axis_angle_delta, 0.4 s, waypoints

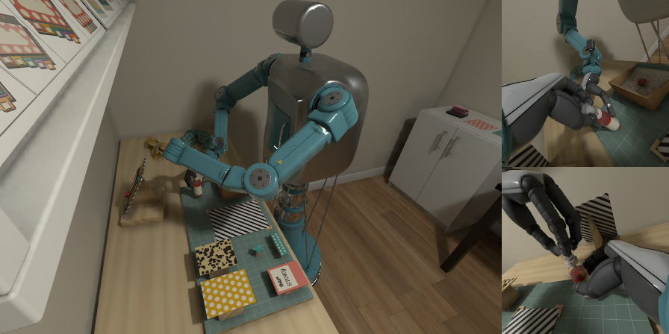R 460 8 893, 14 88 -45, 99 -15 1, 25, tips 16 26 124, 21 66 125, 4 66 126. L 462 17 964, -6 -14 -99, 24 96 -15, 17, tips 15 -29 124, 24 -61 126, 6 -61 125. Base. Camera 491 807 1550, -25 -77 -59, -96 29 3

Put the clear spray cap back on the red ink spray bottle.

right position: 0.0 0.0 0.0; rotation: 0.29 0.94 0.20 0.2; gripper: 1.0; thumb: 0.2 2.7 -0.9; index: -0.1 -1.6 -0.6; middle: 0.1 -1.0 -0.4
left position: 0.0 -0.3 -0.5; rotation: 0.88 -0.48 -0.05 0.2; gripper: 0.2; thumb: 0.1 -1.6 -0.5; index: -0.2 0.8 -0.2; middle: 0.0 0.9 -0.4
base: 0.0 0.0 0.0
